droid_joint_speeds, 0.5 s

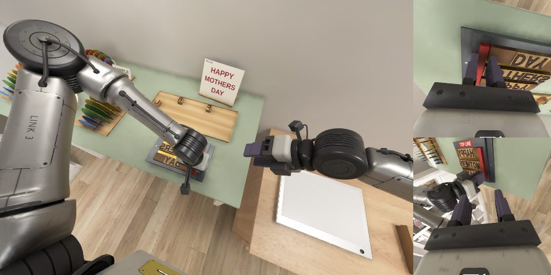R joints 101 48 -98 128 107 -42 -106, 399 -53 195, 0 71 -71, 0 -71 -71, 45. L joints 110 30 -126 134 85 -59 100, 347 119 49, 0 0 -100, -1 100 0, 19. Torso joints 293. Camera 220 23 563, 44 17 -88, 36 -93 0

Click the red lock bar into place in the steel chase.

[0.00, 0.00, 0.00, 0.00, 0.00, 0.00, 0.00, 0.52, -0.06, -0.02, 0.01, -0.20, 0.05, 0.01, -0.18, 1.00, 0.000]
